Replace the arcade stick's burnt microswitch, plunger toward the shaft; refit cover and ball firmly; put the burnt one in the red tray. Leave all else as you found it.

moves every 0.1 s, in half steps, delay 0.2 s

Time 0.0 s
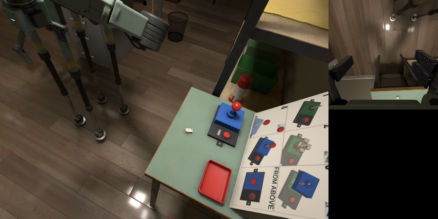C554 R412596368500600500550500587120e493575373

hold
B501498500
B502493500
B504487500
B505480500
B507474500
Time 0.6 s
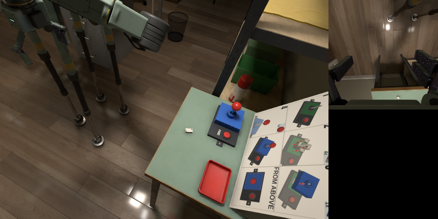C554 R412595367500600500550500587120e492575372

B509468500
B510464500
B511461500
B512459500
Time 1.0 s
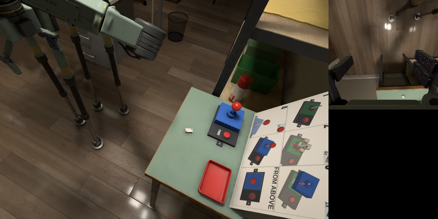C554 R409596355500600500550500587120e490575362

B512457500
B512458500
B511459500
B511461500
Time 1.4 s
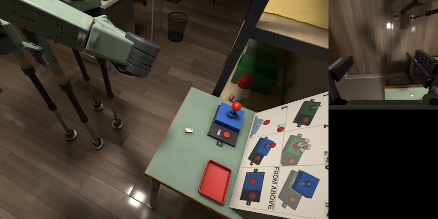C554 R405596338500600500550500587120e486575344

B510466500
B509470500
B507475500
B505481500
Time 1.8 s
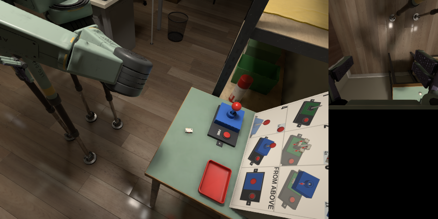C554 R401596322500600500550500587120e481575328

B503487500
hold
hold
hold
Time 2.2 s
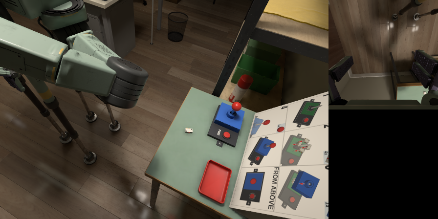C554 R399596315500600500550500587120e479575320

R525494506500500500460e532480531 B500499500
R552490508500500500460e561462566
R582490515501498502460e587458602
R600494519501498502460e593462627
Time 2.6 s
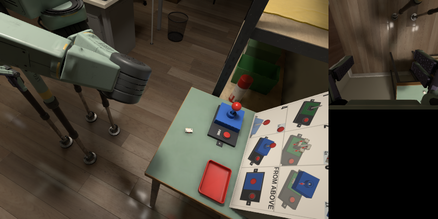C554 R402595315500600500550500587116e481574321

R607498521500498500460e588466644
R607500521500498500460e572472649
R607502521500498500463e555474652
R607502521e540476653
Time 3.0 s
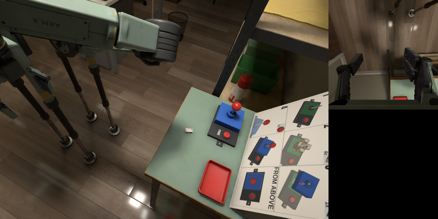C554 R422594319500600500548500587083e499566346

R608504522e526488642
R609504520e516496632
R610506518499498498500e506500622
R609504520500496497500e497498611
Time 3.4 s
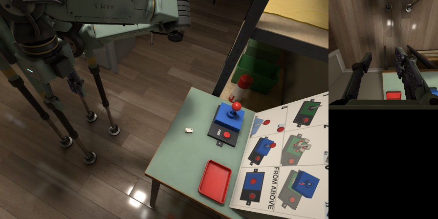C554 R445595323499600500548500588050e509562377

R607506521e488494603
R606506519e487500588
R606506519499498498500e483496579
R609506520e483500566
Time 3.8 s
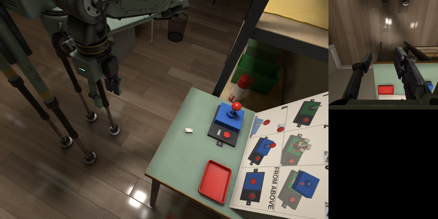C554 R467596328499600500546500589050e509562401

R609506520500496497500e480492559
R607508518e485498542
R611508520e492508532
R609508520500498500500e491504527
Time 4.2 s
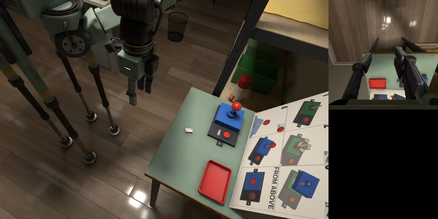C554 R490597332499600500545500589050e505562416

R610508518e487490523
R607508518500498497500e493494511
R609510520
R610512518500498497500
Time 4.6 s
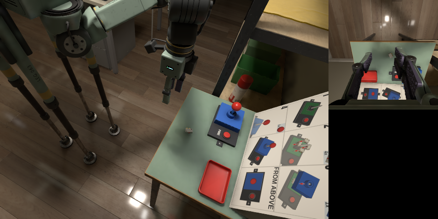C554 R512599336498600500544501590050e503562422

R607510518500496497500
R606510517
R606512517
R609514517
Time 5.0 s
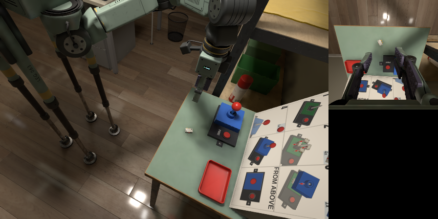C554 R535601341499600500542500591050e504565422

R609514517499498498500
R607514518
R606516517500498497500
R601518513
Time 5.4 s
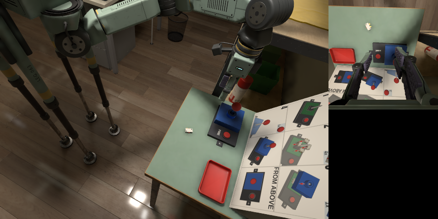C554 R558604345499600499542501591050e507568416

R583520509500498497500
R558520506
R531512501
hold
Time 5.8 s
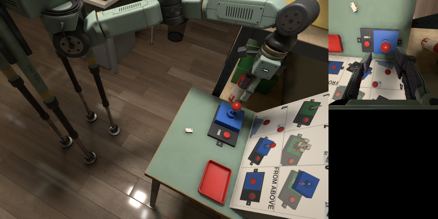C554 R576607349498600499541501591050e510570406

R501500494
hold
hold
hold
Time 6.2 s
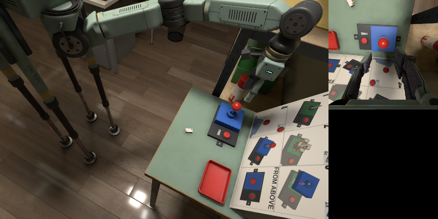C554 R579608349500600499541501591050e511571403

R498518501500502500500
R494540502500504500500
R491562505500506500500
R490572503500508500500
R492568503500506500500
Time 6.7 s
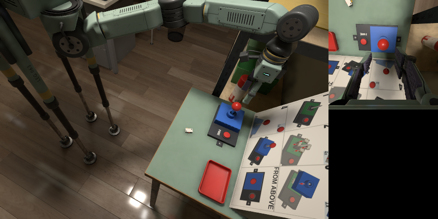C554 R579612349500600500542500591050e511572405

R496554501500504500500
R498538501
R498526501
R500512500
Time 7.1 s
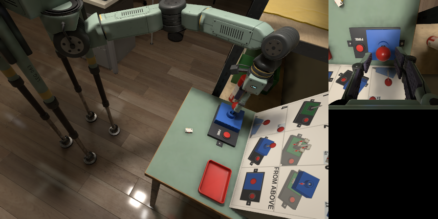C554 R577625349500600500546500589050e511579410

hold
hold
R499500498
R499500498500500500460
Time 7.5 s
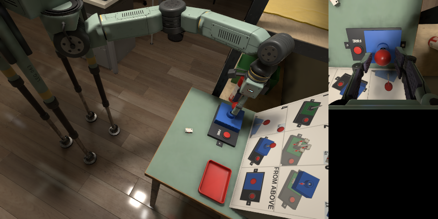C554 R577629350500600500546500589050e512581411

R500500500500500500460
R500500500500500500460
R500500500500500500460
R500500500500500500463
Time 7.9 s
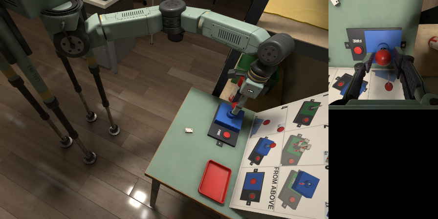C554 R577629349500600500546500589041e512581411

hold
hold
hold
R501500502500498500500
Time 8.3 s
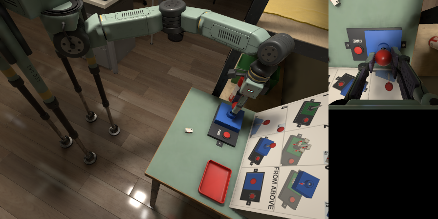C554 R577629349500600500546500589033e512581411

R501500502500484500500
R500500500500466500500
R500500500500446500500
R501500502500428500500
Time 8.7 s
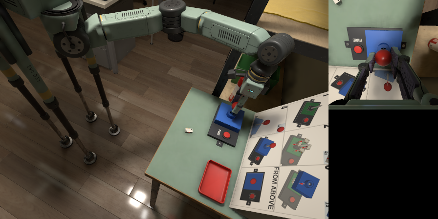C554 R577629349500600500540501592033e512581411

R501500502501406502500
R501500502501388502500
R500500500501380502500
R500500500501380502500
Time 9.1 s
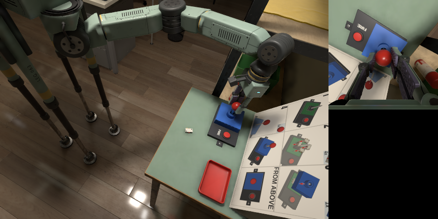C554 R577629349500600500484500599033e511580411

R500500500501380502500
R500500500501380502500
R500500500501378502500
R500500500501380502500
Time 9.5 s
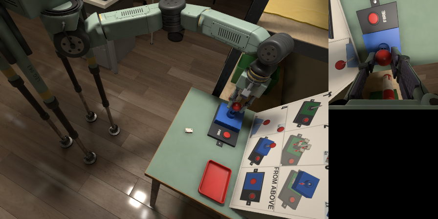C554 R577629349500600499414501552033e511579411

R500500500500380503500
R500500500500382503500
R500500500500380503500
R500498500500378503500
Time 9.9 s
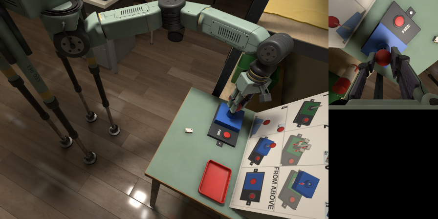C554 R577629350501600500405501469033e511577411

R500498497498380501500
R500498497498378501500
R502498499498378501500
R502498499497378500500
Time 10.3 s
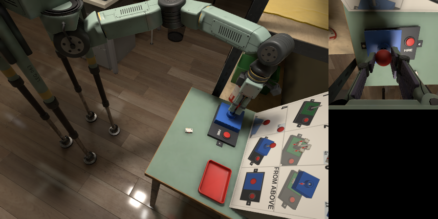C554 R577629350500600501462501408033e511575410

R502498499499380498500
R502498499499380498500
R502496499499380498500e498494501
R502496499500378500500
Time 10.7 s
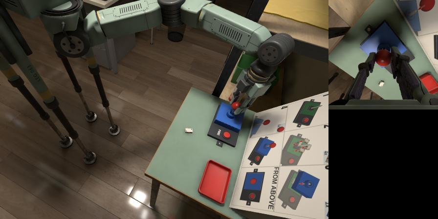C554 R577629350500600500546501411033e510573410

R502494499500380500500
R502494499500380500500
R502494499500380500500
R503492500500390500500
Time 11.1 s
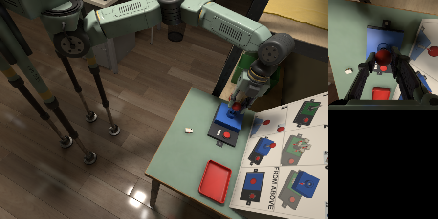C554 R577628349499600500598501479033e510571410

R503492500500428500500
R503492500500470500500
hold
hold
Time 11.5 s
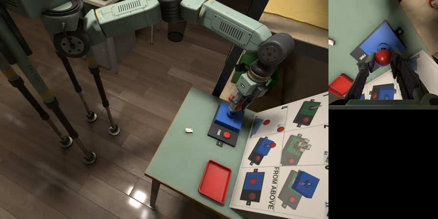C554 R577628349500600500591500541033e509569410

R500500500500500500500
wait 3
R501496502500508500510
R503494500500524500509
R503494500499560498500
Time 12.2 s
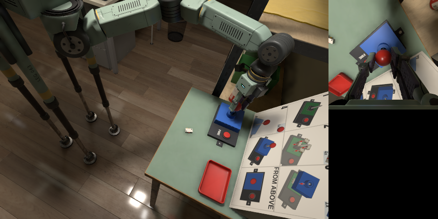C554 R577628349500600500591500542033e509569409

R500498500499596498500
R498502501500614500500
R500502500500618500500
R500502500502618499500
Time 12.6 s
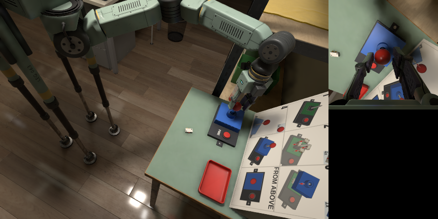C554 R577627350500600499600500503042e509570410

R500500500500620497500
R500500500500620500500
R500500500500620500500
R500500500500618500500
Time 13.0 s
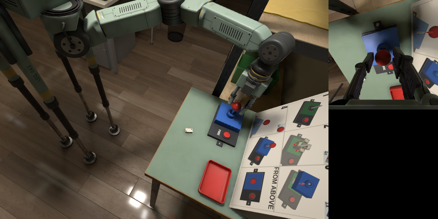C554 R577628350500600500569500427042e510572410

R500502500500618500500
R500502500499622498500
R499502498499618498500
R500500500499620498500
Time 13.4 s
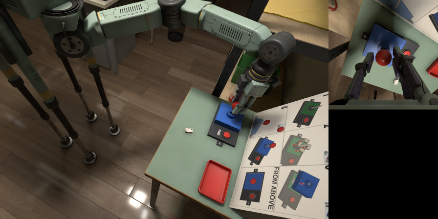C554 R577628350499600500489500401042e511574410

R500498500502620499500
R500500500502620499500
R500502500500620500500
R500502500500620500500
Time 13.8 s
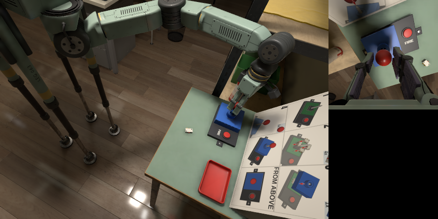C554 R577628350500600500418500442042e511576411

R500500500500620500500
R500500500500620500500
R500500500500620500500
R500502500499618498500
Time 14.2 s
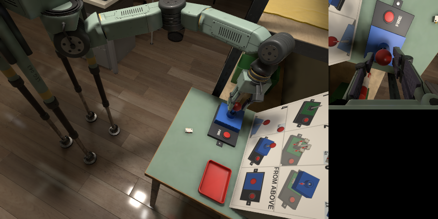C554 R577628350500600500403500524042e511578411

R500500500499618498500
R500500500500620500500
R500500500500614500500
R500502500500594500500
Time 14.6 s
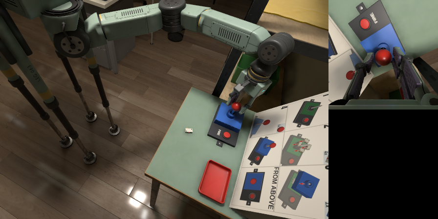C554 R577628350500600500455500589042e511579411

R500502500500568500500
R500500500500536500500
hold
hold
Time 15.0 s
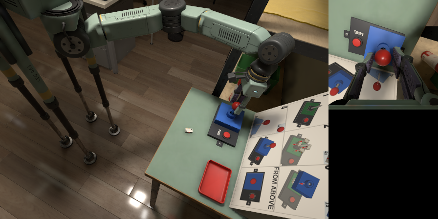C554 R577628350500600500521500598042e511580411

hold
R500500500500492500460
R500500500500478500460
R499500498500442500460
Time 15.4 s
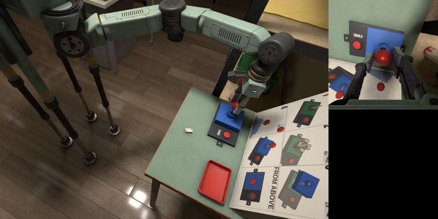C554 R577628350500600500527500596042e511580411

R499500498500406500463
R500500500500384500500
R500500500501380502500
R500500500501380502500
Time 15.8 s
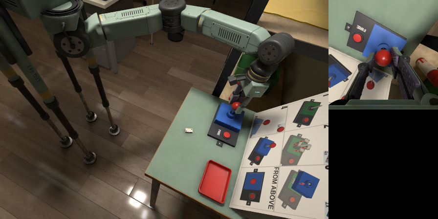C554 R577628349500600500489500599034e511579411

R500500500500380500500
R502500499501380502500
R502500499501380502500e501500494
R502500499500380500500
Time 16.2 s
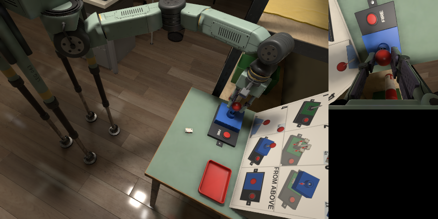C554 R577628349500600500417500556033e511578411

R502500499498380501500
R502500499498380501500
R502500499498382501500
R503500500498380501500
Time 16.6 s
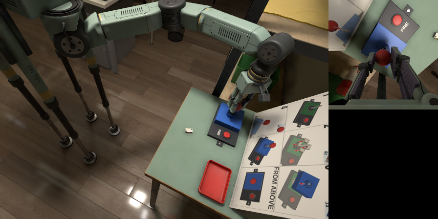C554 R577628350500600500403500475033e511577411

R503500500498382501500
R503500500498382501500
R503500500498380501500
R503498500498382501500
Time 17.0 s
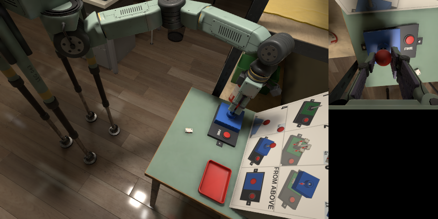C554 R577628350500600500455500411033e511575410

R503498500500380500500
R503498500499382498500
R503496500499382498500
R503496500500382500500
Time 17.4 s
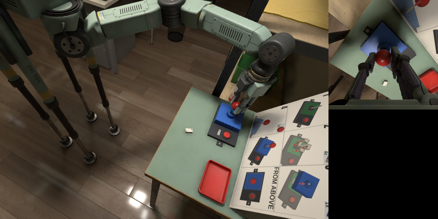C554 R577628349499600500538501407033e510573410

R503494500500382500500
R501494502500382500500
R501494502500390500500
R501494502500426500500
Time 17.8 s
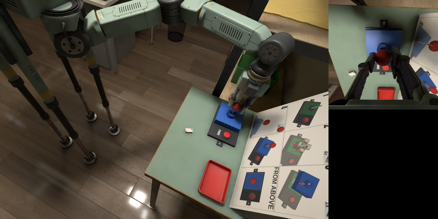C554 R577628349499600500595500468033e510571410

R501494502500470500500
hold
hold
R500500500
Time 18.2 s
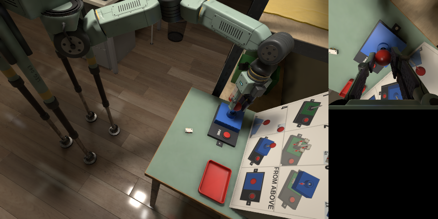C554 R577628349500600499598500520033e509569410

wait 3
R501496502500508500510
R501494502500522500509
R501494502502560499500
R500500500502600499500
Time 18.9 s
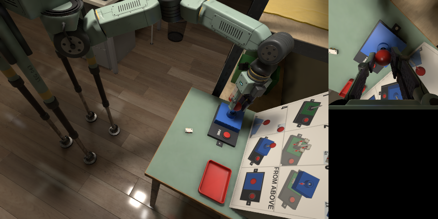C554 R577628349500600499598500518034e509569410

R500502497500620500500
R499502498500624500500
R500500500500624500500
R500500500500624500500
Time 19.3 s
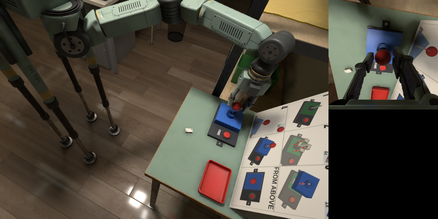C554 R577627350500600500591500459042e510571410

R500502500500626500500
R500502500500622497500
R500500500499624498500
R500500500500624500500
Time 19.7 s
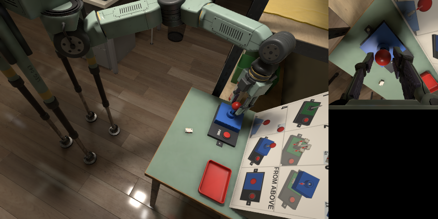C554 R577628349499600500525500403042e510573410

R500502500500624500500
R500502500500626500500
R500500500499624498500
R500500500499622498500
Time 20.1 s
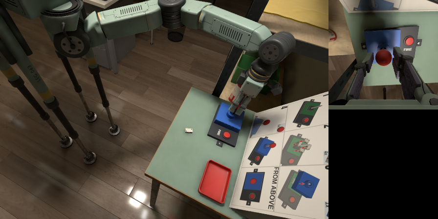C554 R577628349500600500441500420042e511575410

R500502500500624500500
R500502500502624499500
R500500500499626498500
R500500500499622498500
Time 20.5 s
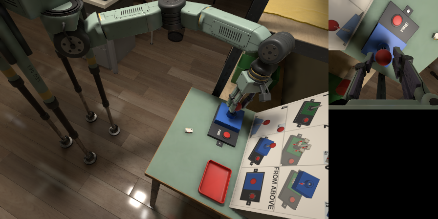C554 R577628350500600500400500495042e511577410

R500500500500624500500
R500500500502626499500
R500500500500622500500
R500500500500618500500
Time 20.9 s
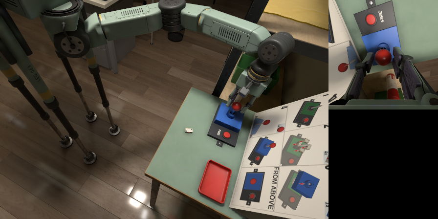C554 R577628350500600500435500576042e511578411

R500502500500596500500
R500502500500572500500
R500500500500538500500
hold
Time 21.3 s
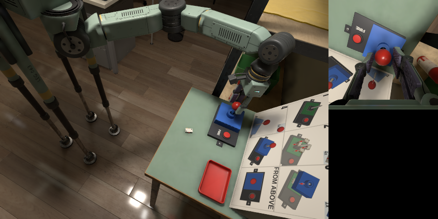C554 R577628350500600500510500599042e511580410

hold
hold
R500500500500492500460
R500500500500478500460
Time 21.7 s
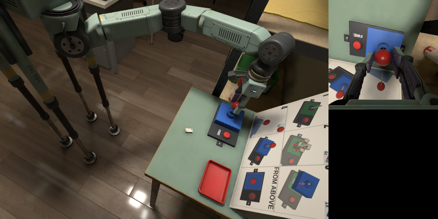C554 R577628350500600500527500596042e511580410

R500500500500440500460
R499500498500406500462
R500500500500386500500
R500500500500382500500
